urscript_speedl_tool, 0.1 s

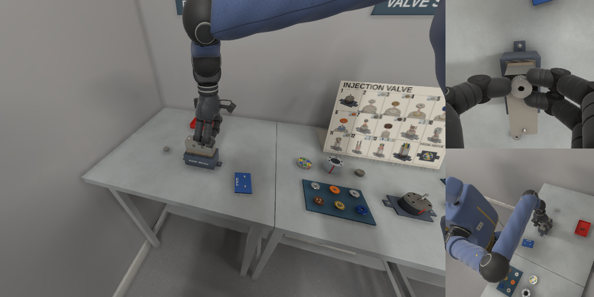R -44 359 469, 0 100 0, -37 0 -93, 14, tips 0 -21 159, 15 17 160, -15 16 160. Base. Head 3 40. Camera 478, 0 65 76, 100 0 0

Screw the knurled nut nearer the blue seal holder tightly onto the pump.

speedl(in_tool([0.000, 0.000, 0.000, 0.00, 0.00, 1.80]), a=5)
rq_move(254)
set_thumb([0.000, 0.000, 0.000])
set_index([0.000, 0.000, 0.000])
set_middle([0.000, 0.000, 0.000])
set_base([0.000, 0.000, 0.00])
set_head([0.00, 0.00])
